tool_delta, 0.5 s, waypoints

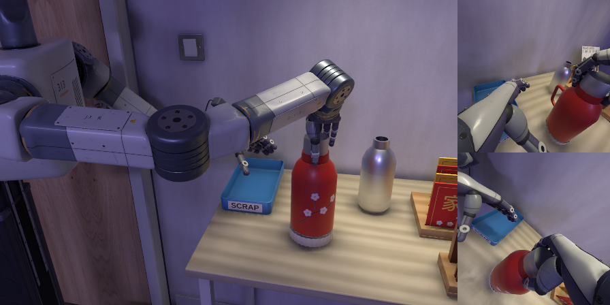R 183 410 846, 0 100 -1, 15 1 99, 55, tips 15 12 124, 20 82 125, 4 83 126, -13 75 121, -28 78 110. L 66 464 917, 64 67 -38, -51 1 -86, 96, tips 15 30 113, 21 -123 113, 4 -123 114, -12 -124 111, -29 -119 90. Base. Camera 1430, -2 43 90, 100 5 0

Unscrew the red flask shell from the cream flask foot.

R501503498499500603485t503545486i500473494m501485497r501495499l500500500 L500500498500501499500t500500499i500500500m500500500r500500500l500499499 B500499500
